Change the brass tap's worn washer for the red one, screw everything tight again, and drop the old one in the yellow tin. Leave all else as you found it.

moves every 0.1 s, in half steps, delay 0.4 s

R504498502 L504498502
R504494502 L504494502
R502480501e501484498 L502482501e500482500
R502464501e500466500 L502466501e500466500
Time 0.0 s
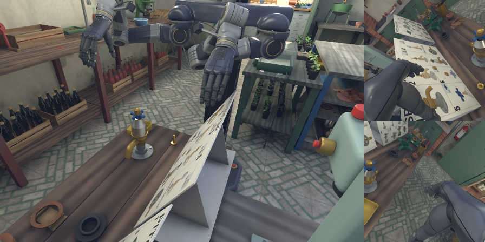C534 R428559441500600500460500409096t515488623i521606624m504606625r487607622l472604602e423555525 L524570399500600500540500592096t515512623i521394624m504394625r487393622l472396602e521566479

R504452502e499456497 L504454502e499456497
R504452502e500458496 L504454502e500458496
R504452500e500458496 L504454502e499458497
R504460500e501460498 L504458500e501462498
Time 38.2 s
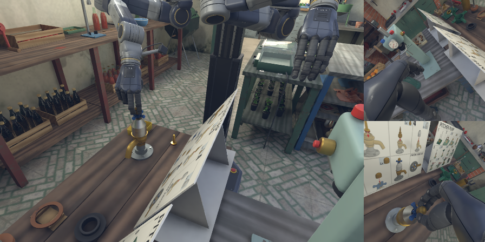C534 R465586398500600501512501401012t515533624i524560626m505560625r490542556l478542551e425513489 L576541382500600500540500591096t515512623i521394624m504394625r487393622l472396602e526512436

R503496499500416500500
R504498500500406500500t499521492i498487495m500492496e526536435
R504498502499398502500
R504498502499394502500t499520492i498488495e550498397
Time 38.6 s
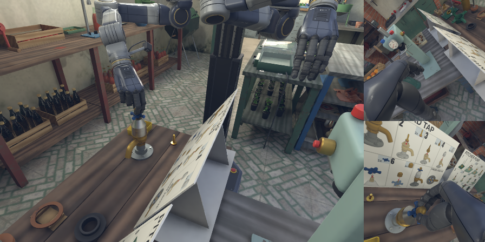C534 R465586398500600500558500419013t516532624i524560626m506560625r490542556l478542551e423526491 L576541382500600500540500591096t515512623i521394624m504394625r487393622l472396602e526512436

R504498502501394503500
R504492502502428501500t501522491i497488495m499490495
R504486502502472501500t502524491i497487495m499489495
hold
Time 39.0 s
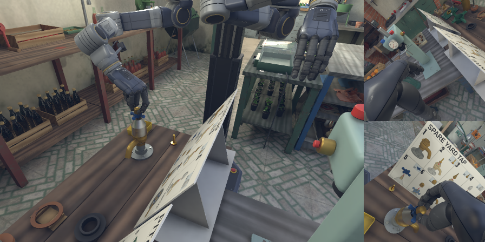C534 R465585398500600499597499478013t515532624i524560626m507561625r490542556l478542551e428535479 L576541382500600500540500591096t515512623i521394624m504394625r487393622l472396602e525512436

Ri497486495
R503498504t501519494i498489496m500492497r500501499
Rt501517495i498490497m500493497
hold
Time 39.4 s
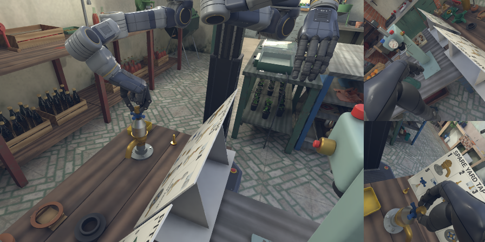C534 R465584397501600499598499519013t515533624i524560625m506561625r490542556l478542551e436534465 L576541382500600500540500591096t515512623i521394624m504394625r487393622l472396602e525512436

R501490503
R498478504
R488474505500510500500
R473476509500524500500
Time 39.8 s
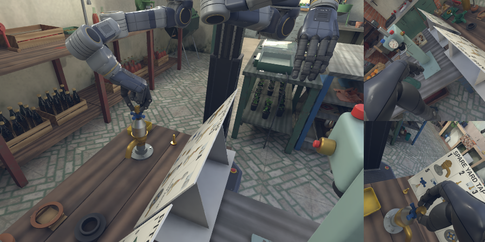C534 R465584397501600500598500519013t514532624i525560626m507561625r490543556l478542551e436533465 L576541382500600500540500591096t515512623i521394624m504394625r487393622l472396602e526512436

R453488512500540500500t502516494e469494543
R436504515500554500500e462498561
R431528517500560500500
R433550517500560500500
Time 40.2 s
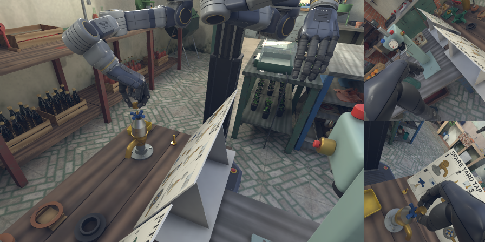C534 R463580398500600500599500514013t514532624i524560626m507561625r490543555l478542551e435532465 L576541382500600500540500591096t515512623i521394624m504394625r487393622l472396602e526512436

R444570514500560500500t502519494i497489496m499492497
R457586510500560500500t503521493i497488495m499491496e485544560
R475598505500560500500t503524491i497486494m499490495e493544555
R489602504499560502500t503524491m500489495e498546548
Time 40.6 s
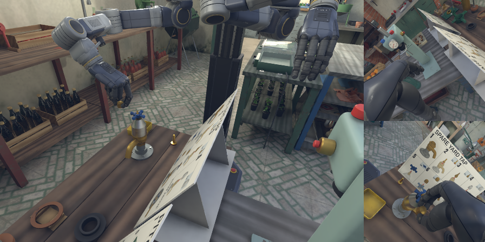C534 R449583401500600500596500473013t515532624i524560626m507561625r490543555l478542550e427533478 L576541382500600500540500591096t515512623i521394624m504394625r487393622l472396602e526512436

R504600502499560502500e502544537
R511596501499560502500m500490496e503534529
R516578499499558502500e503520517
R516558499500552500500e500502504
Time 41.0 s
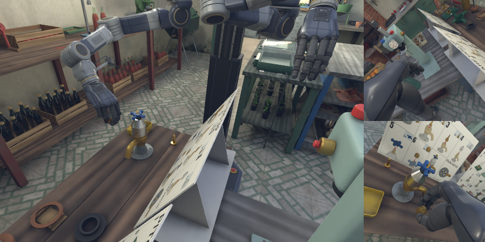C534 R440604402501600500574500433012t515532624i524559625m506560625r490543555l478542550e424542492 L576541382500600500540500591096t515512623i521394624m504394625r487393622l472396602e526512436

R512542499500534500500e500498496
R506530501e504508493
R504520502t502520494i497489496m500493497e504512496
R502514501t502517494i498490496m500494497e504510496
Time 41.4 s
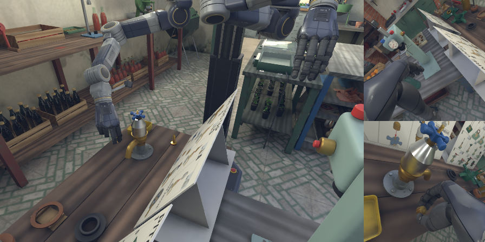C534 R442624402500600501533500406012t515532624i524559625m506560625r490543555l478542550e424549499 L576541382500600500540500591096t515512623i521394624m504394625r487393622l472396602e526512436

hold
R504500502499500502500
hold
R502498501
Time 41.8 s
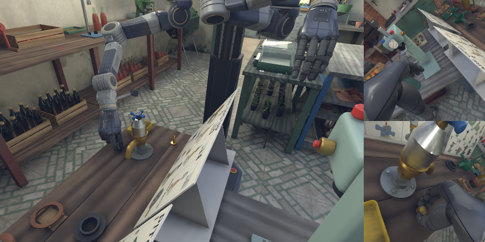C534 R442630402500600500528500404013t515532624i524560625m506560625r490543555l478542550e425551499 L576541382500600500540500591096t515512623i521394624m504394625r487393622l472396602e526512436

Rt501515496i498491497m500494498
Rt500506498i499496499m500498499
R502496501t500499500i500501500m500501500
R502494501t500498500i500502500m500502500
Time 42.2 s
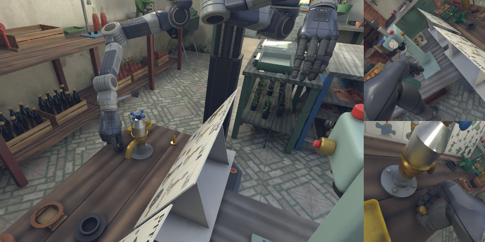C534 R442630402500600500528500404013t516532624i525560625m506560625r490543555l478542550e425551499 L576541382500600500540500591096t515512623i521394624m504394625r487393622l472396602e525512436

Rt500497500i500503500m500503500
R502488501t500497500i500504500m500504500
R504478502t500490500i500511500m500510500r500498504l500499503
R501462503500494500500t500483500i499518500m500518500r500499503
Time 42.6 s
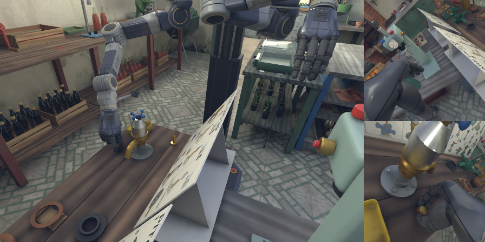C534 R442630402500600500528500404017t515530624i525561625m506562625r490543555l478542550e425551499 L576541382500600500540500591096t515512623i521394624m504394625r487393622l472396602e525512436

R496446503500488500500t500480500i499522500m500521500r500498507l501498506
R492426503500482500500r500499504l500499503e491472504
R489408504500478500500e490464506
R495398502500476500500i500502500r500500502l500500502e492460498
